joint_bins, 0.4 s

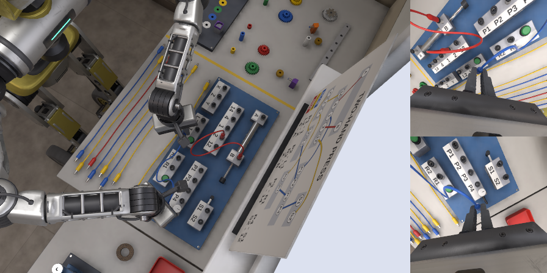R joints 99 43 -106 82 101 -69 -36, 547 -215 115, 14 17 -98, 95 -31 8, 11. L joints 101 7 -105 86 88 -81 30, 478 -3 119, 22 12 -97, -72 -64 -25, 11. Torso joints 337. Base. Camera 649 -335 1163, -10 32 -94, 86 50 8

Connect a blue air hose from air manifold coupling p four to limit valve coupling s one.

104 130 149 96 165 160 94 0 121 111 135 116 98 157 180 0 128 128 128 128
